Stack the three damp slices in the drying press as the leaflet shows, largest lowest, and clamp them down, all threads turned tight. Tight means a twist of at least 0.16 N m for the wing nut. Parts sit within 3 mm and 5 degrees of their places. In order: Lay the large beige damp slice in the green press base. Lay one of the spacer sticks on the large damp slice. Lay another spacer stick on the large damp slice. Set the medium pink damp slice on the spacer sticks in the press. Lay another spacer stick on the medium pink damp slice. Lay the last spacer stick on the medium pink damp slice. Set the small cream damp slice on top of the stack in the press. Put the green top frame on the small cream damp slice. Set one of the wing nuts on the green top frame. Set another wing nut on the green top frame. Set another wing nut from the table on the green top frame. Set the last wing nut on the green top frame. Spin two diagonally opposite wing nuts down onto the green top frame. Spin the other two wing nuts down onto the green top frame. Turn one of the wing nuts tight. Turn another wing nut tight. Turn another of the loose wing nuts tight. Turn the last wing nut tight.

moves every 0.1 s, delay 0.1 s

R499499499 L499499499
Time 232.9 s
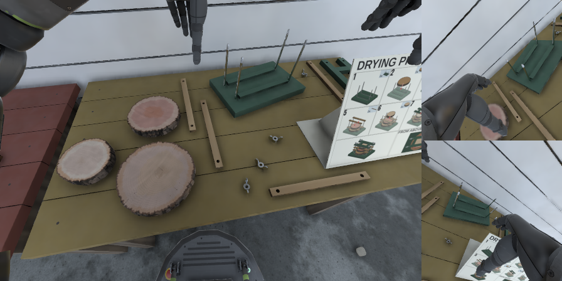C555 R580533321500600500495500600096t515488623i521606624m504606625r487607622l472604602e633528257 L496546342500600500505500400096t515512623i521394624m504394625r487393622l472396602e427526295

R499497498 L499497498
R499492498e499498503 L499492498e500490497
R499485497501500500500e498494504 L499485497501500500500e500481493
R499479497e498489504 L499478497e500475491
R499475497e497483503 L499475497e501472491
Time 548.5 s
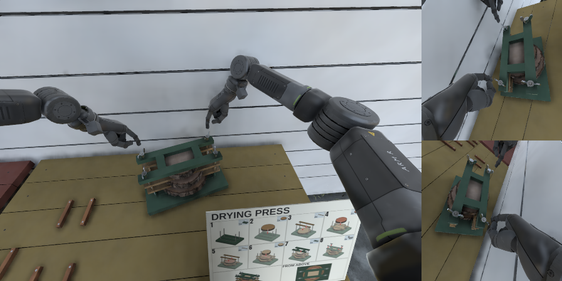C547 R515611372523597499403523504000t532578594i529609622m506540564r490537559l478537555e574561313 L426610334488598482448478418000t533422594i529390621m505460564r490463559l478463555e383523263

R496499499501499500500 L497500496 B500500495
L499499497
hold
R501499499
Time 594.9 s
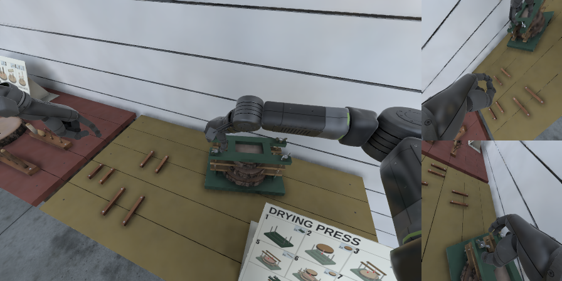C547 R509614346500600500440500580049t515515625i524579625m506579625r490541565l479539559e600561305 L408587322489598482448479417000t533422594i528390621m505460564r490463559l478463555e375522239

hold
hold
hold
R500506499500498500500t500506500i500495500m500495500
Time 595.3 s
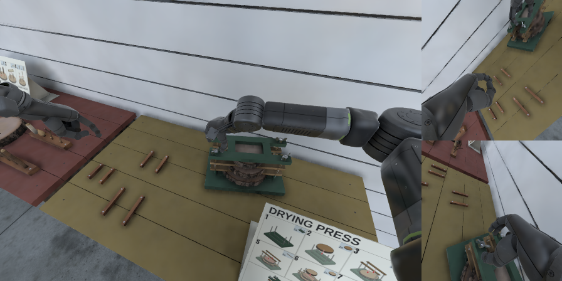C547 R509614346500600500440500580049t515515625i524579625m506579625r490541565l479539559e600561304 L408587322489598482448479417000t533422594i528390621m505460564r490463559l478463555e375522239

R500514498500496500500
R501518498500495500500t500506500i500495500m500495500
R502516499500495500500t500505500i500495500m500495500
R502513499500495500500t500505500i500495500m500495500
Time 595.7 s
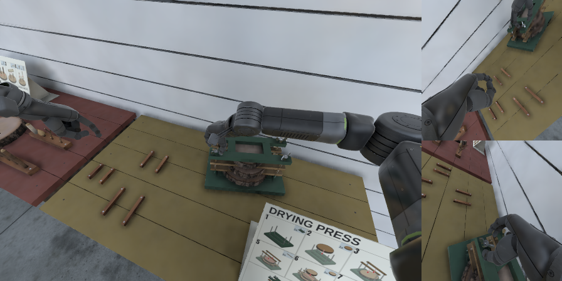C547 R509619346500600500436500577038t515521625i524574625m506573625r490541565l479539559e600563304 L408587322489598482448479417000t533422594i528390621m505460564r490463559l478463555e375522239

R501510499500496500500t500504500i500495500m500495500
R501507499t500505500i500495500m500495500
R501504499t500505500i500495500m500495500
Rt500505500i500495500m500495500
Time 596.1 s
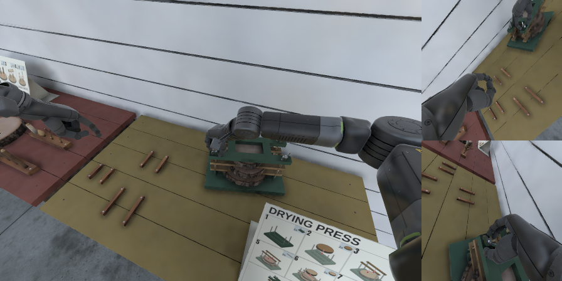C547 R509623346500600500433500574026t515526625i524567625m506567625r490541565l479539559e600565304 L408587322489598482448479417000t533422594i528390621m505460564r490463559l478463555e375522239

Rt500505500i500495500m500495500
R501499499t500505500i500495500m500495500
Rt500505500i500495500m500495500
Rt500505500i500495500m500494500
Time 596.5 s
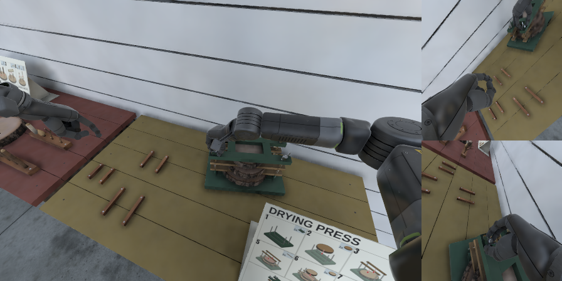C547 R509624346500600500433500574014t515532625i524561625m506561626r490541565l479539559e600566304 L408587322489598482448479417000t533422594i528390621m505460564r490463559l478463555e375522239

Rt500500499i500494500m500494500
Rt501516494i499493497m500493496r500500499l500500499
Rt503532486i497487494m499487492r500500497l500500497
Rt506543478i496482491m499482489l501500497
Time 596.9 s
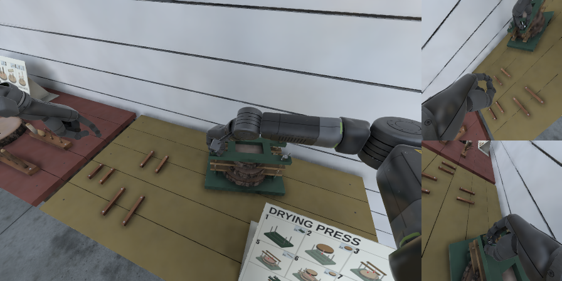C547 R509624346500600500433500574010t515533624i524558625m507558626r490541565l478539559e600566304 L408587322489598482448479417000t533422594i528390621m505460564r490463559l478463555e375522239

Rt506541479r500500497
Ri496480491r500500497l501501498
R500498501500507500500m504487492l500500498
R500498501500520500500r500500497l500500498
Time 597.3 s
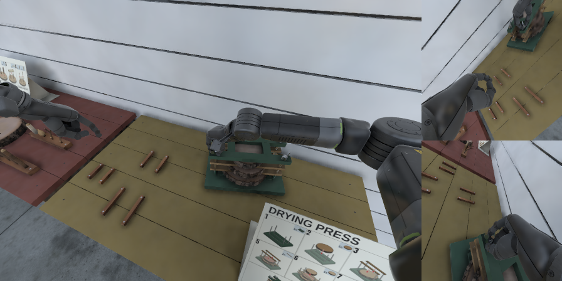C547 R509624346500600500433500574004t514536624i524558625m501553623r490541561l479540556e600566304 L408587322489598482448479417000t533422594i528390621m505460564r490463559l478463555e375522239

R500498500500533500500m504487493l500500498e484506507
R500498500501543500500i495480490r500501497l500501498
R499498500501549500500e466507514
R498498500501551500500i494478490l500501498
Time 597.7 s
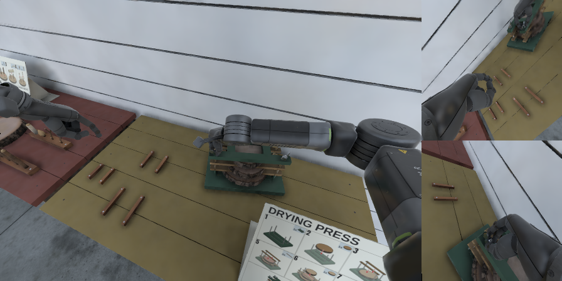C547 R509624346500600500473500596005t515537624i526558625m505555624r490541558l479540553e595568306 L408587322489598482448479417000t533422594i528390621m505460564r490463559l478463555e375522239

R497498500500551500500r499501498
R498498501500551500500
R498499500500551501500e451503510
R498499499500551500500t515536481i496481491m499482490r500501499l500501499e454489510
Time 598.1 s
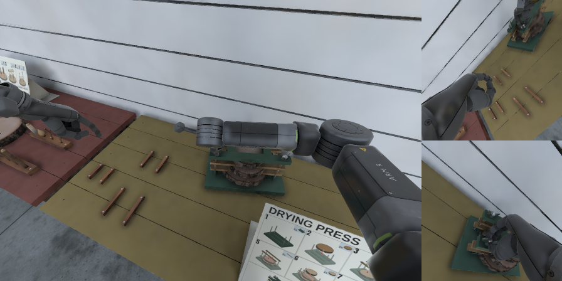C547 R508624346500600500540500591003t506538622i524556625m506558625r490542556l478541551e579573310 L408587322489598482448479417000t533422594i528390621m505460564r490463559l478463555e375522239

R499499498500547500500t519535481m498480489e459479509
R499498497500540500500t523534481i495486492m498478487r500501500e465476507
R499498497500535500500t518533483i494492496m499479489e469476505
R499498497500533500500t518533482i495489494m496477488e471477503
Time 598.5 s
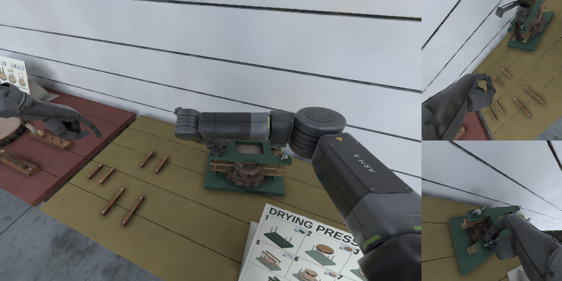C547 R508624347500600501585500553000t499543620i522551623m508560625r490543556l478542551e564567313 L408588322489598482448479417000t533422594i528390621m505460564r490463559l478463555e375522239

R500498494499533500500i499485493e474479501
R500499493499532500500t520522489i500489495m499476488e473482500
R499498492499526501500i500490495e480486499
R498498493499514501500t520520490i500496498e488494499
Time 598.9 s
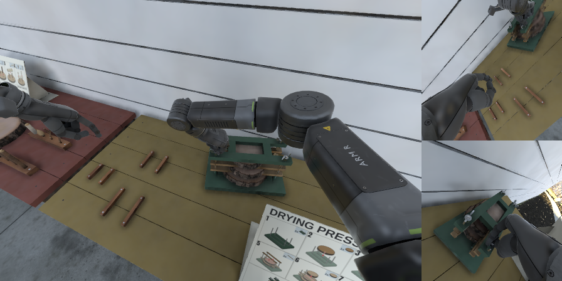C547 R509623347501600501599499513000t499555615i520539618m509560626r490543556l478542551e554558313 L408587321489598482448479417000t533422594i528390621m505460564r490463559l478463555e375522238

Rt520520490i500500501m496474487e495498499
hold
hold
Rt519520489m496474486
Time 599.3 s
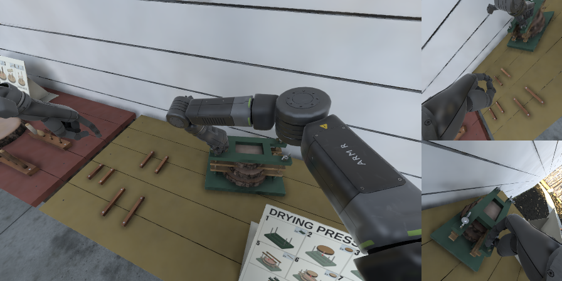C547 R508623347501600502600499505000t499556615i520538618m509561628r490543556l478542551e551556313 L408588321489598482448479417000t533422594i528390621m505460564r490463559l478463555e375522238

R499499493t517510496i502507503m496481490r500499502l501499502e495496500
R499498493t513489505i504520506m498496495r500499504l501497504
Rt514470509i503528507m499508498r500497507l501498505
R498497493t515466509i502524504m499510498r500498507l501498507
R498495494t517464508i500515501m498509498e496495500 Le501499503
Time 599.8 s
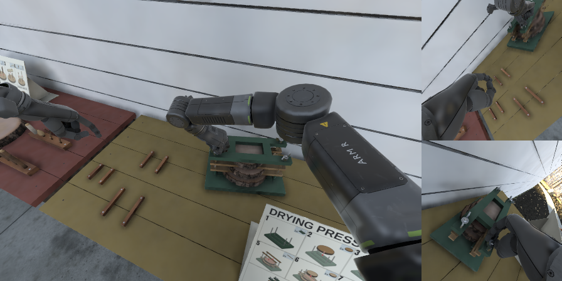C547 R509623347501600501600499506000t499551616i524556624m509564626r490541560l479540554e551554313 L408588321489598482448479417000t533422594i528390621m505460564r490463559l478463555e375522238

R499493496t516472504i500506500m497504498r500501503e495493500
R501486497t513484500m496500498r500500502l500500501e497490500
R502478496t503500500m496497498e500482499
R502475496t496508500m496494498e497478499
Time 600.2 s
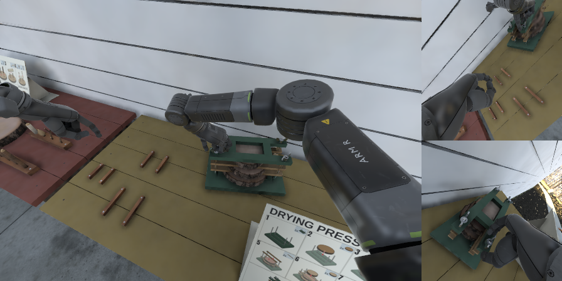C547 R508620346500600501600500506046t520513624i524570625m508577625r490540566l479539559e551552313 L408588322489598482448479417000t533422594i528390621m505460564r490463559l478463555e376522238

R501482498t494511500m499496500e498483498
Rt496507500m501498501
hold
R501499500
